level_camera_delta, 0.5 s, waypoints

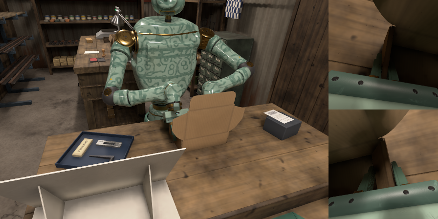R 80 542 732, 19 84 -51, -95 2 -31, 40. L 277 553 798, 20 77 -61, -95 0 -31, 9. Base. Camera 583, 1 48 88, 100 -2 0

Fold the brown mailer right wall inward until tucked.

R485517499502500503480 L499505499499500500497 B500499500
